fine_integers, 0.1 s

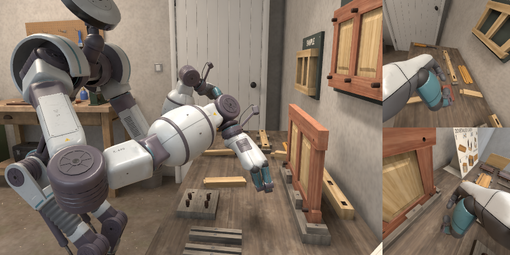R 769 -248 109, 29 24 -93, 33 -93 -14, 12, tips 24 36 133, 26 81 135, 9 55 92. L 646 302 259, 73 -13 -67, -2 -98 18, 12, tips 24 -35 133, 26 -81 136, 9 -54 93. Base. Camera 709 -1045 466, -18 96 -22, 98 18 -2
76894,-24839,10935,-28704,-4549,-4920,1196,2375,3550,13330,2581,8092,13522,888,5480,9237,64601,30215,25862,27277,835,11758,1176,2412,-3525,13313,2581,-8065,13550,862,-5417,9285,0,0,0

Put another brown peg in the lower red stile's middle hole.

74555,-24203,11735,-28841,-6335,-3003,1247,2381,3557,13330,2542,8090,13558,889,5394,9164,64611,30226,25854,27284,838,11749,1155,2461,-3568,13281,2556,-8091,13613,862,-5439,9223,1,-1,0
